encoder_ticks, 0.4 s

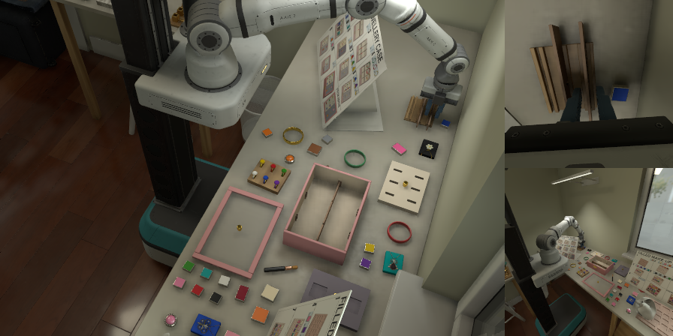R joints -25 72 60 0 48 -65, 682 294 29, -1 -1 -100, 100 1 -1, 22. Torso joints 581. Base. Camera 608 -993 1279, -24 55 -80, 92 39 0
1759,2872,2735,2046,2592,1307,22,581,0,0,2048

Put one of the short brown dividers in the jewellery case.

1759,2874,2734,2046,2590,1307,0,581,0,0,2048
